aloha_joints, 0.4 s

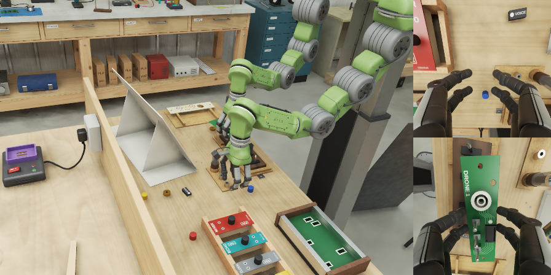R joints -24 -4 53 65 117 151 131, 477 -22 93, 0 -1 -100, 98 18 0, 52, tips 18 -34 147, 18 33 146, -18 34 146, -18 -34 147. L joints 2 33 3 77 60 -148 148, 596 219 78, 0 0 -100, 0 -100 0, 36, tips 18 26 147, 18 -26 146, -18 -26 146, -18 26 146. Torso joints 768. Base. Camera 1111 998 837, -38 -75 -54, -91 41 8
[0.041, 0.573, 0.047, 1.346, 1.045, -2.577, 2.575, 0.29, 0.018, 0.026, 0.147, 0.018, -0.026, 0.146, -0.018, -0.026, 0.146, -0.018, 0.026, 0.146, -0.420, -0.073, 0.928, 1.138, 2.037, 2.641, 2.279, 0.41, 0.018, -0.034, 0.147, 0.018, 0.033, 0.146, -0.018, 0.034, 0.146, -0.018, -0.034, 0.147, 0.768, 0.000, 0.000, 0.000]

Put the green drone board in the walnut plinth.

[0.041, 0.568, 0.054, 1.343, 1.043, -2.575, 2.573, 0.29, 0.018, 0.027, 0.147, 0.018, -0.026, 0.147, -0.018, -0.026, 0.147, -0.018, 0.026, 0.147, -0.489, 0.019, 0.808, 1.165, 2.053, 2.629, 2.545, 0.29, 0.018, -0.029, 0.146, 0.018, 0.024, 0.145, -0.018, 0.025, 0.145, -0.018, -0.025, 0.145, 0.769, 0.000, 0.000, 0.000]
